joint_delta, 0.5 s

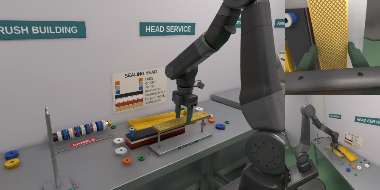R joints -4 25 102 0 52 94, 458 -35 896, 0 0 -100, -100 0 0, 58. Torso joints 391. Base. Camera -174 582 1283, 80 -51 -30, -54 -84 0

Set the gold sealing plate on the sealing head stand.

R500522512500466500490
